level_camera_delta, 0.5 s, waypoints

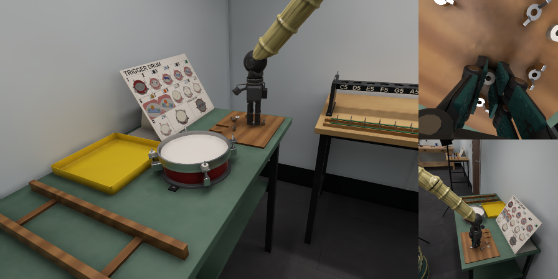R 161 395 972, -1 100 -1, 22 1 98, 13. Base. Camera 417, -3 44 90, 100 6 0

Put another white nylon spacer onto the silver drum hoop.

R489391492501475500487 B500500500
